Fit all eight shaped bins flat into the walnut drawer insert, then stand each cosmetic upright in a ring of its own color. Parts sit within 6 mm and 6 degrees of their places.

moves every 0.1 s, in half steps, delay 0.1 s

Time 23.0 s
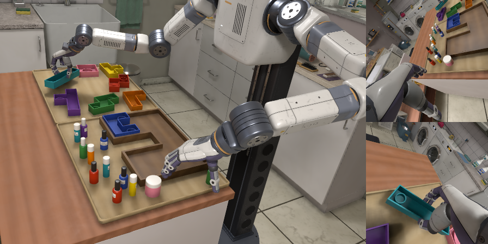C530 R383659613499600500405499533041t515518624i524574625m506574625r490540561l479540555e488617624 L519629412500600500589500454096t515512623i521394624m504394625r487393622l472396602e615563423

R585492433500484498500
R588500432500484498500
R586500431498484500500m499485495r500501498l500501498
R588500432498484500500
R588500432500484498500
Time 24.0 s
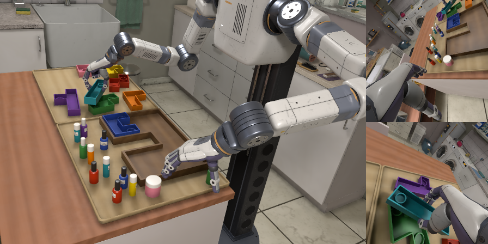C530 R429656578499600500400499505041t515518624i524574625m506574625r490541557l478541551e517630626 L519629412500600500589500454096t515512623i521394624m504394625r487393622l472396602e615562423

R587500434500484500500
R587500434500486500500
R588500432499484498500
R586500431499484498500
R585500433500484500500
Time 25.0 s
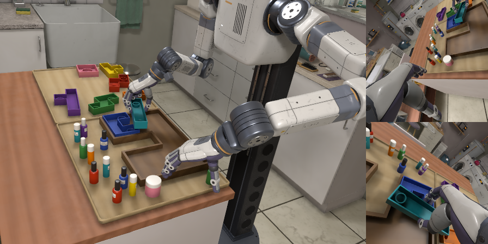C530 R476656541500600500403500477041t515518624i524574625m506574625r490543556l478541551e534634619 L519629412500600500589500454096t515512623i521394624m504394625r487393622l472396602e615562423

R585500433500484500500e482502475
R585500433500484498500e504506462
R587500434500484498500e523506452
R587500434500486498500e531506450
R587500434499486498500e531504450
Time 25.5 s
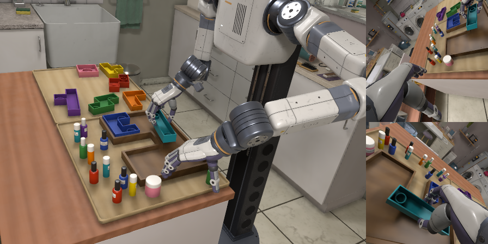C530 R499656523500600500407500463041t515518624i524574625m506574625r490543556l478541551e534636611 L519629412500600500589500454096t515512623i521394624m504394625r487393622l472396602e615562423

R585502435498486500500e531502452
R570506446500486500500
R554512458500490500500
R534514474498494500500
R516508487
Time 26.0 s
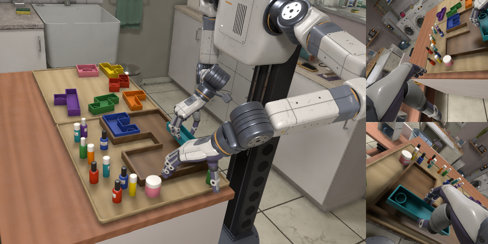C530 R520658508500600500412500452041t515518624i524574625m506574625r490543556l478541551e541636599 L519629412500600500589500454096t515512623i521394624m504394625r487393622l472396602e615563423

Rt501529493m500485495
R500498502500500498500
hold
hold
R500504500
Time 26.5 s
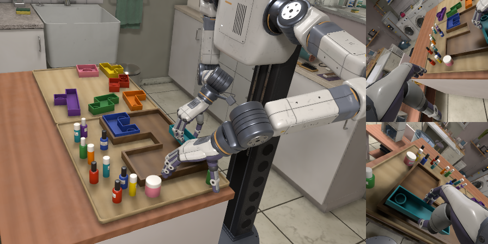C530 R522659506500600500413500451041t515518624i524574625m507574625r490543556l478541551e542636598 L519629412500600500589500454096t515512623i521394624m504394625r487393622l472396602e615563423

R500508500501500502500
R500510500
R500508500501502502500
R500508500
R500508500
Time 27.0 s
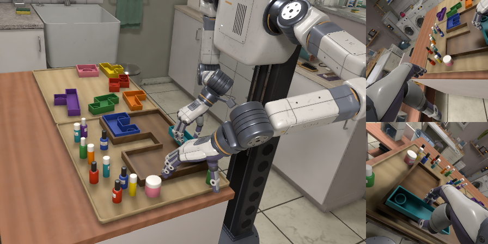C530 R522661506499600501412499452041t514518624i524573625m507574625r490543556l478541551e542636598 L519629412500600500589500454096t515512623i521394624m504394625r487393622l472396602e615563423

R500506500t503529492
R500508500
R500514500
R500520500
R504518499
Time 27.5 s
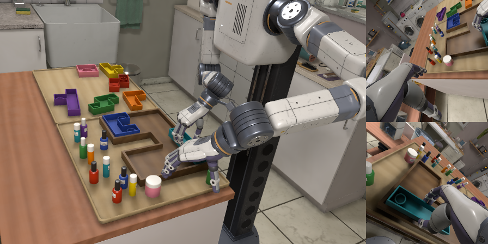C530 R522663506499600501412499452041t515518624i524574625m507574625r490543556l478541551e542636599 L519629412500600500589500454096t515512623i521394624m504394625r487393622l472396602e615563423

R506512500
R504504499
hold
hold
Rt502515498i499493499m500492498
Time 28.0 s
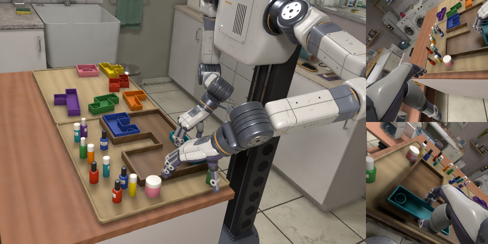C530 R522666506499600501412499452041t515518624i524574625m507574625r490543556l478541551e543636600 L519629412500600500589500454096t515512623i521394624m504394625r487393622l472396602e615563423

R500498500t499500500i500499500m500499500
R500494498t500498500i500502500m500502500
R500490500t500496500i500504500m500504500
R500472502t500492500i500509500m500510500r500499502l500499501
R494458509r500497503l500498505e492500498
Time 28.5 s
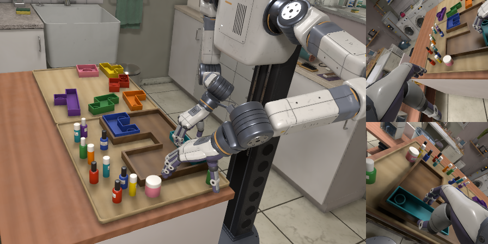C530 R522664506499600501412499452048t515514625i524577626m507577625r490543556l478541551e543636599 L519629412500600500589500454096t515512623i521394624m504394625r487393622l472396602e615563423

R474458537t500496500m500505500r500498506l500499504e482502522
R454470567500502500500t500501500r500499504l500499503e474502553
R441484584l501499505e470498575
R438494589500502500500r500500502l501499504e468492583
R438500589500502500500r500500502l501500504e467488589
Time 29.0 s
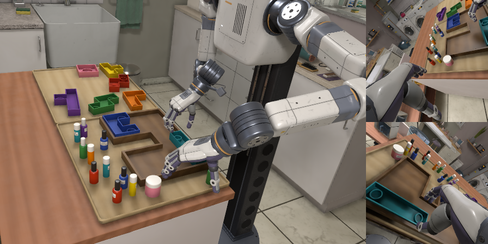C530 R512656521499600500412499453059t515510625i524584626m507584625r490541561l478539557e538636609 L519629412500600500589500454096t515512623i521394624m504394625r487393622l472396602e615563423

R438500587500504500500i499500500r500500502e467482589
R438500587r500500502e466474591
R438500589r500500502e468466593
R437502591500502498500r500500502e467458595
R438500587500504498500e466450591
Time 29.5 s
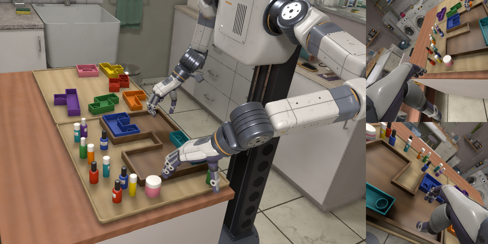C530 R496656545499600500411499455058t515510625i523584626m507584625r490541565l479539560e529630634 L519629412500600500589500454096t515512623i521394624m504394625r487393622l472396602e615563423

R438500589e466440592
R438500587e468432591
R438500589500502500500e469422589
R438500589500504500500e468414583
R438500587e470406577
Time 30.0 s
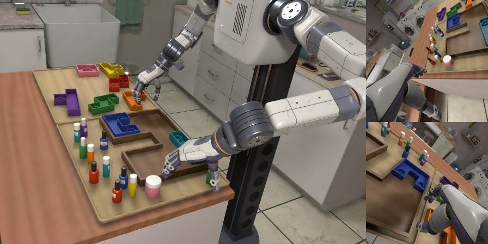C530 R479656569500600500410500457058t515510625i523584626m507584625r490541566l479539560e520613659 L519629412500600500589500454096t515512623i521394624m504394625r487393622l472396602e615563423

R439502585500502500500e472402567
R442508582e475406556
R448514575500502500500e479418542
R463526555e491454520
R479534532502502500500e501490504
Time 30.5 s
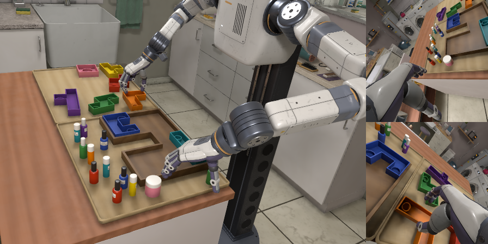C530 R464658590501600500409500458058t515510625i523584626m507584625r490541566l479539560e513588676 L519629412500600500589500454096t515512623i521394624m504394625r487393622l472396602e615563423

R490524514
hold
hold
hold
R500512500500500502500
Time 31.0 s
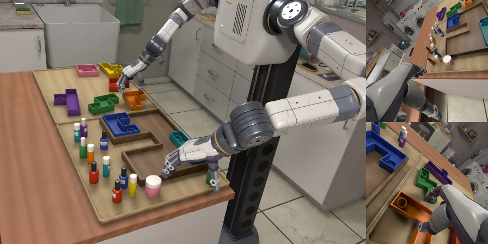C530 R462662593500600501409501459058t515510625i523584626m507584625r490541566l479539560e513587676 L519629412500600500589500454096t515512623i521394624m504394625r487393622l472396602e615562423

R500524498
R500528498
R500526498
R500516500
hold
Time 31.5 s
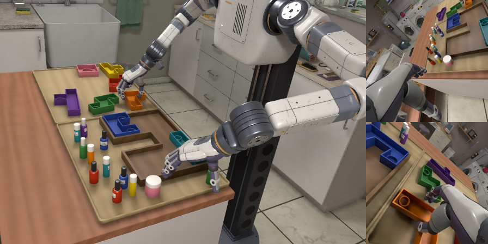C530 R462668592500600501409500459058t515510625i523584626m507584625r490541566l479539560e516591675 L519629412500600500589500454096t515512623i521394624m504394625r487393622l472396602e615562423

hold
Rt500504500i500495500m499495500
hold
Rt500504500m500495500
Rt500504500i500495500m500495500
Rt500504500i500495500m500495500
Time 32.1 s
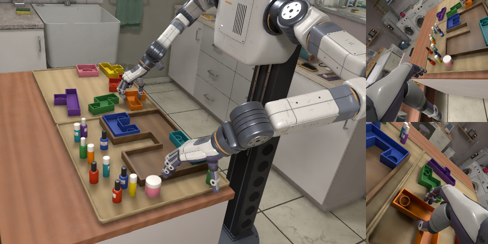C530 R462668592500600500409500459050t515514625i523579626m506579625r490541566l479539560e516592674 L519629412500600500589500454096t515512623i521394624m504394625r487393622l472396602e615563423

Rt500504500i500495500m500495500
Rt500499500i500498500m500498500
Rt500510498i500495499m500496498r500500499l500500499
Rt501522495i499491498m500491497r500500497l500500497
Rt502530492i499487497m500487496
R500496500i499487497r500500497
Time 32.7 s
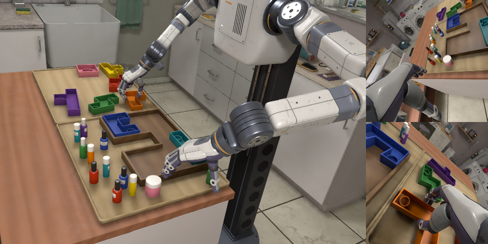C530 R462668592500600500409500459043t515517624i523574625m506575625r490541565l479539559e516591674 L519629412500600500589500454096t515512623i521394624m504394625r487393622l472396602e615563423

R500478500t502529493i499484497m499485496r500500497l501501498
R501456496t502528493l501501498
R505444474r500500497l501501498
R509446449r500500497l500500498
R514464421500498500500
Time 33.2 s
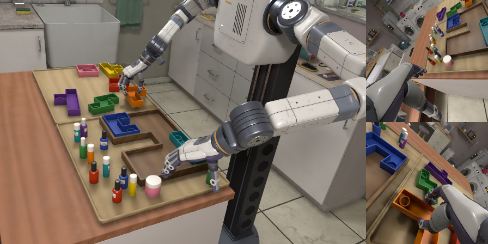C530 R462661590500600500409500459041t515518624i524574625m506574625r490541560l479540555e514589675 L519629412500600500589500454096t515512623i521394624m504394625r487393622l472396602e615562423

R517484403t503529492r500501497l500500498
R519496393500498500500
R519498393502496500500e489594404
R519498395r499501499l500501499e487580400
R519498395500498500500e489570396
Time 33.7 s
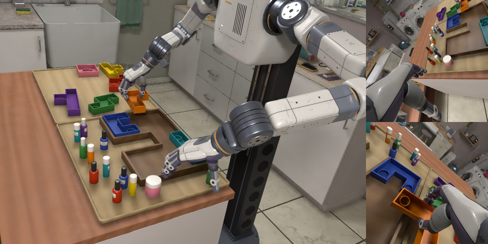C530 R467656565499600501410500457041t515518624i524574626m506574625r491541557l479540552e512612656 L519629412500600500589500454096t515512623i521394624m504394625r487393622l472396602e615562423

R521500394500498500500
R521500396500498502500
R519498395500496502500
R519498395
R519498393500498500500e492524393
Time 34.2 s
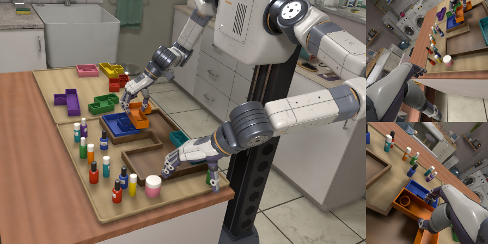C530 R472656537499600501411499455041t515518624i524574626m506574625r490542556l478541552e510628627 L519629412500600500589500454096t515512623i521394624m504394625r487393622l472396602e615562423

R521500394500498500500e492514395
R518500397500498500500
R518498397500498500500
R521498396500498500500
R520500398500498502500
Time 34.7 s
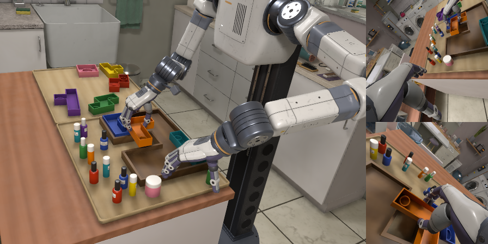C530 R477656509499600502411500454041t515518624i524574626m506574625r490542556l478541552e509631599 L519629412500600500589500454096t515512623i521394624m504394625r487393622l472396602e615562423

R519502402500496502500e498482413
R518502407e475472421
R513508425500498500500e464470439
R510514447e470474455
R505510474e485486480
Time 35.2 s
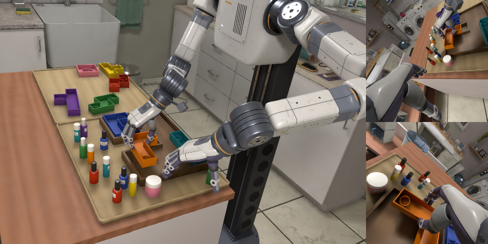C530 R482657483497600503413499451041t516518624i524574626m506574625r490542556l478541552e506626576 L519629412500600500589500454096t515512623i521394624m504394625r487393622l472396602e615563423

hold
hold
hold
hold
R500504498
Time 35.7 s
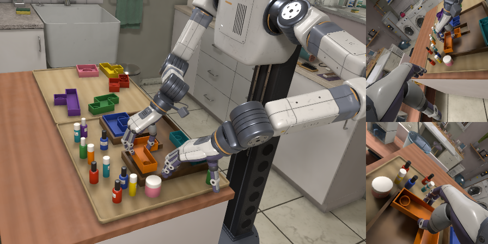C530 R482658480498600503413499451041t516518624i524574626m506574625r490542556l478541552e504624574 L519629412500600500589500454096t515512623i521394624m504394625r487393622l472396602e615563423

R500508498e488494499
R500508500502500500500e482490499
R498508500e482490499
R500508500e485492500
R500506500e485494502
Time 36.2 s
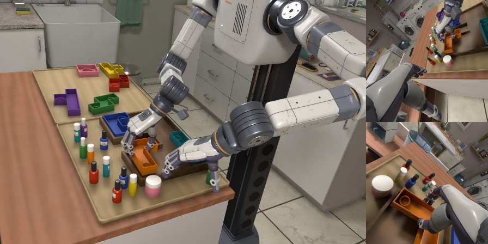C530 R482660480497600503413499451041t516518624i524574626m506574625r490542556l478541552e501623573 L519629412500600500589500454096t515512623i521394624m504394625r487393622l472396602e615562423

R500506500e485494502
R500504500e485492500
R500502498e486492498
R502504499e488492499
R500506498e488492499
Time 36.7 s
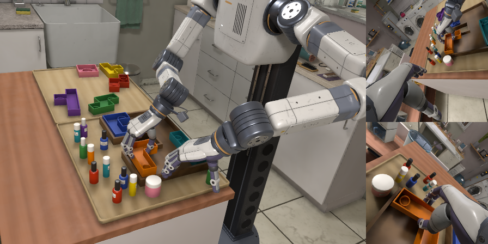C530 R482661480497600503413499451041t516518624i524574626m506574625r490542556l478541552e497621573 L519629412500600500589500454096t515512623i521394624m504394625r487393622l472396602e615563423

R500508498e487492501
R500512502496500499500
R497514503495500497500
R495516503495500497500
R496516501
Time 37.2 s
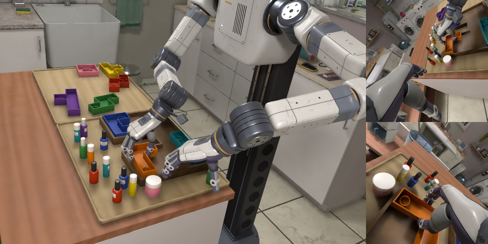C530 R482664480498600501413499451041t516518624i524574626m506574625r490542556l478541552e495620575 L519629412500600500589500454096t515512623i521394624m504394625r487393622l472396602e615563423

hold
R498502500
hold
hold
R500498500t501522495i499488497m500489497r500501499l500500499
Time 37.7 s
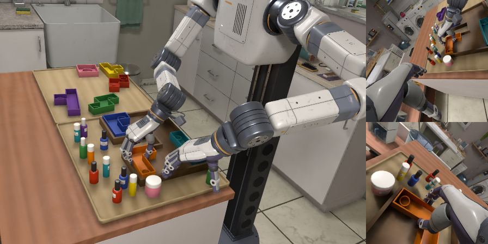C530 R482666480499600500413499451041t516518624i524574626m506574625r490542556l478541552e495620575 L519629412500600500589500454096t515512623i521394624m504394625r487393622l472396602e615562423

R500496500t500508499i499496499m500496499r500501500l500500499
R500494500t500499500i500501500m500501500r500499500l500500501
R500490500t500497500i500503500m500503500r500499500l500500501
R500472500t500496500i500505500m500505500
R499450504t500485500i500517500m500517500r500499504l501498502
R489438526t500475499i500526500m500526500l501499503
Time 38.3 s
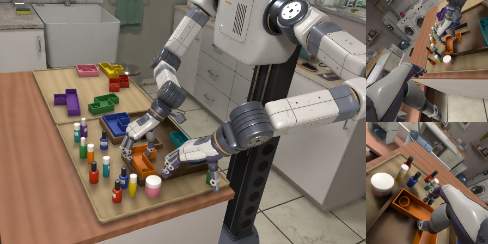C530 R482663480499600500413499451048t515514624i524577625m506577625r490542556l478541552e495620575 L519629412500600500589500454096t515512623i521394624m504394625r487393622l472396602e615562423

R476438552t500476498i500525499m500526500r500499508l501498504e465492541
R464458577m500516499l501499505e460494566
R455482594500502500500e467498587
R453496604r500500502l500500503e475500599
R453498604500502500500e478496602
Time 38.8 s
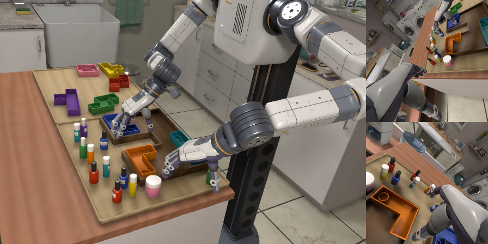C530 R475650495499600500412499452096t515488623i524604625m506606625r490540565l479539558e487619589 L519629412500600500589500454096t515512623i521394624m504394625r487393622l472396602e615562423

R453502602r500500501e482488603
R451502601502502499500
R454502600
R453500602500502500500
R453500604e497460607
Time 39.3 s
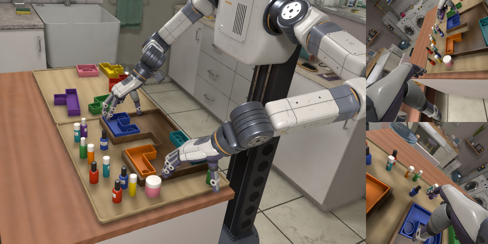C530 R462650522499600500412499453096t515487623i524604625m506607625r490540566l478539559e483615617 L519629412500600500589501454096t515512623i521394624m504394625r487393622l472396602e615562423

R453500604500502500500e498452603
R453500602500504500500e504448598
R453500602e509442595
R451500603e510434591
R451500601500502500500e514430584
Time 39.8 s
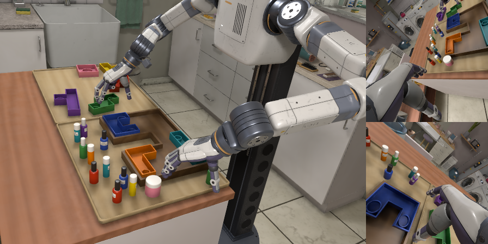C530 R449650550499600500411499455096t515487623i524604625m506607625r490540566l478539559e483602645 L519629412500600500589500454096t515512623i521394624m504394625r487393622l472396602e615562423

R454500600
R453502604500502500500
R453502604
R454500600500502500500
R451500603
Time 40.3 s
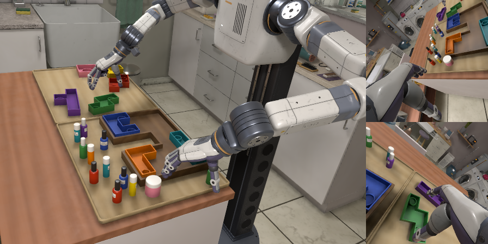C530 R436651578499600500410499456096t515487623i524604625m506607625r490540566l478539559e488583665 L519629412500600500589500454096t515512623i521394624m504394625r487393622l472396602e615562423

R451500601500502500500
R453500602500504500500
R453500602
R453500604
R453500602500502500500
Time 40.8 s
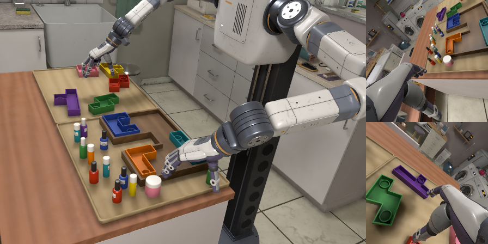C530 R423651606499600500409499458096t515487623i524604625m506607625r490540566l478539559e492564674 L519629412500600500589500454096t515512623i521394624m504394625r487393622l472396602e615562423

R454500600
R453500602500502500500
R451500601500502500500
R453500602500502500500
R454504598500502500500
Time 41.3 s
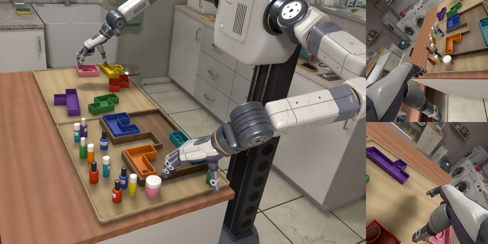C530 R411651633499600499408499460096t515487623i524604625m506607625r490540566l478539559e493556676 L519629412500600500589500454096t515512623i521394624m504394625r487393622l472396602e615562423

R458510592
R463524581
R470538562500500500500
R483550535
R495552511
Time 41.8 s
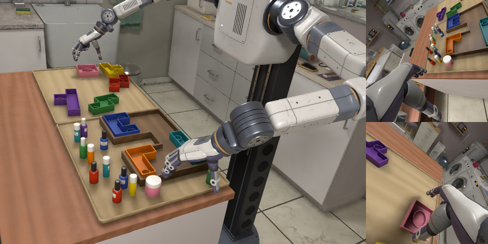C530 R400655656500600499408499461096t515487623i524604625m506607625r490540566l478539559e491566673 L519629412500600500589500454096t515512623i521394624m504394625r487393622l472396602e615562423

R502534500
hold
hold
hold
hold
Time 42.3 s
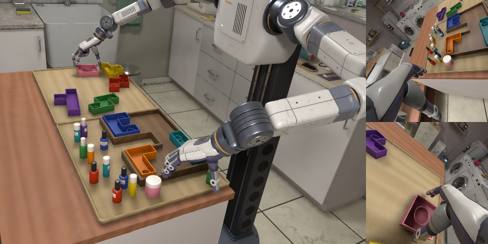C530 R399663658499600499408499461096t515487623i524604625m506607625r490540566l478539559e491572671 L519629412500600500589500454096t515512623i521394624m504394625r487393622l472396602e615562423

R498500500
hold
hold
hold
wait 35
R500512500502502500500
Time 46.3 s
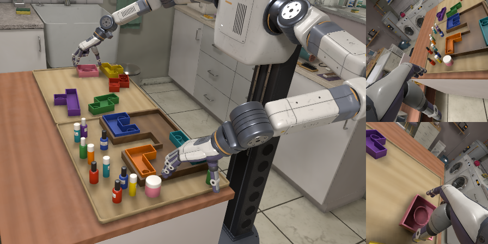C530 R399663657499600499408499461096t515487623i524604625m506607625r490540566l478539559e491572671 L519629412500600500589500454096t515512623i521394624m504394625r487393622l472396602e615562423

R498522500502502499500
R498528500
R500528500
R501518502
hold
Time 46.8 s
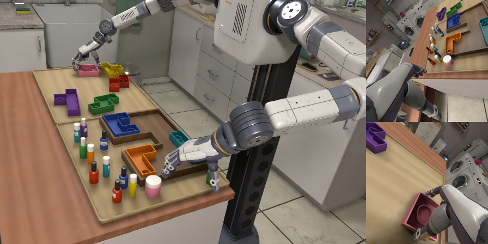C530 R399668657500600500408500462096t515487623i524604625m506607625r490540566l478539559e490577669 L519629412500600500589500454096t515512623i521394624m504394625r487393622l472396602e615562423

R500498500
hold
hold
hold
hold
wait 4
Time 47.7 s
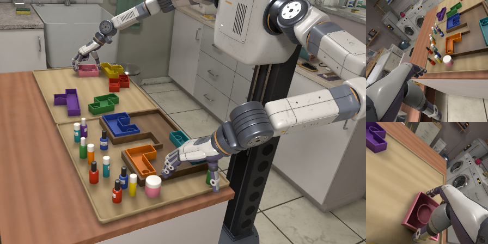C530 R399668658500600500408500462096t515487623i524604625m506607625r490540566l478539559e490577669 L519629412500600500589500454096t515512623i521394624m504394625r487393622l472396602e615562423

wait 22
Rt500511502i500495501m500494501
Ri500495501
Ri500497500m500495500
Rt500502501i500504499m500496500
Rm500496500
Rm500495500
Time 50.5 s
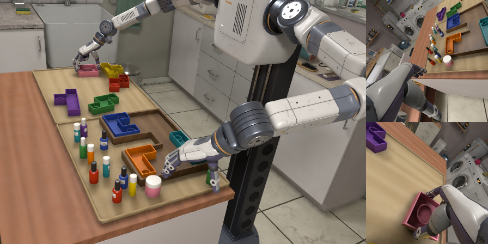C530 R399668658500600500408500462093t515492624i523601626m506601625r490540566l478539559e490577669 L519629412500600500589500454096t515512623i521394624m504394625r487393622l472396602e615562423

Rt500509501i500499500m500497500
Rt500521502i500492502m500492500r500500498l501500498
Rt500532502i500486503m500487500r500500497
Rt500532501i499486503m500483500l501501497
R500488500i499486503m500482500r500500497
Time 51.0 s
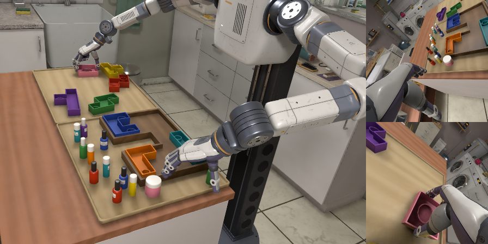C530 R399668658500600500408500462090t515496625i524601626m506601625r490540564l479539558e490577669 L519629412500600500589500454096t515512623i521394624m504394625r487393622l472396602e615562423

R500464500r500500497l501500498
R507446487500496502500t501531500l500500498
R523442460500488500500r500500497l500500498
R540454434500482500500
R550476416500478500500r500501497l500501498
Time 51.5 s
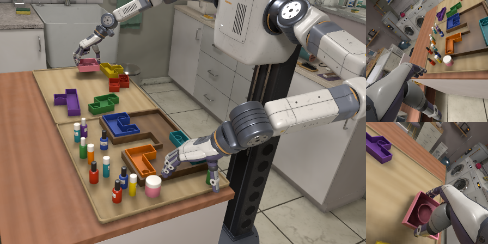C530 R402658652500600501410500457090t515496625i523601626m507600625r490540560l479540554e491568673 L519629412500600500589500454096t515512623i521394624m504394625r487393622l472396602e615562423

R557492405500474500500
R556498403498474500500
R555498405499474498500r500501498l500501498
R555498405500472498500
R558498403500472500500
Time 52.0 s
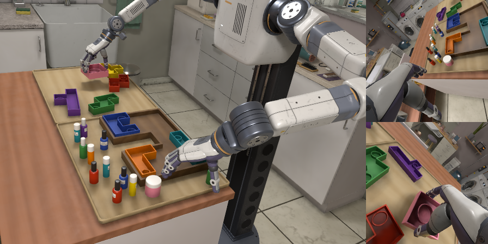C530 R417656627500600501422500437090t515496625i523601626m507600625r490541557l478541552e493559675 L519629412500600500589500454096t515512623i521394624m504394625r487393622l472396602e615562423

R560500402498474500500r499501499
R557498405498476500500
R556498403500474500500
R556498403500472500500e488526489
R557498405500474500500
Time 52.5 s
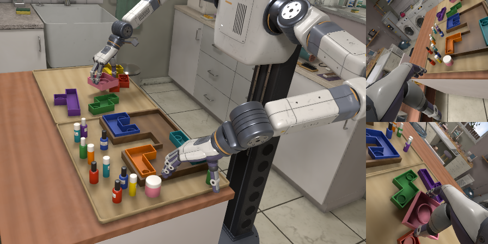C530 R433655601499600501440500420090t515496625i523601626m507600625r490542556l478542551e492563674 L519629412500600500589500454096t515512623i521394624m504394625r487393622l472396602e615562423

R558498403500474500500
R558500403499474498500
R555498405499474498500
R557498405500474500500
R560498404500474500500
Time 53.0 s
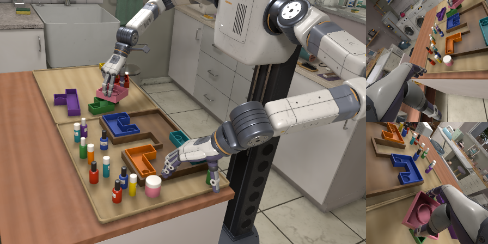C530 R446655578500600500459500409090t515496625i523601626m507600625r490542556l478542551e488575668 L519629412500600500589500454096t515512623i521394624m504394625r487393622l472396602e615562423

R558498403498474500500
R558498403498472500500
R558498403500472500500
R557498405500474500500
R555498407500474500500
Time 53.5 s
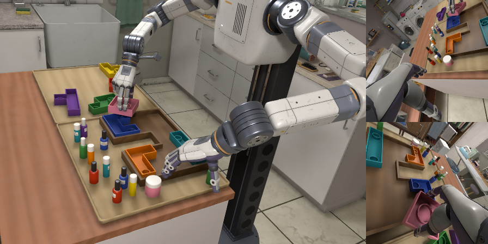C530 R464655550500600500486500401090t515496625i523601626m507600625r490542556l478542551e483592655 L519629412500600500589500454096t515512623i521394624m504394625r487393622l472396602e615562423

R555498407500474500500
R557498405500474500500
R558498403500474500500
R558498403500474500500
R557498405498474500500
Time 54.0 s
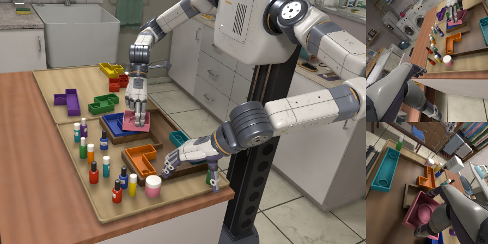C530 R479655524500600501510501401090t515496625i523601626m507600625r490542556l478542551e478605632 L519629412500600500589500454096t515512623i521394624m504394625r487393622l472396602e615562423

R558498403498474500500
R557498405500474500500
R557498405500474500500
R557498407500474500500
R554500411500476500500
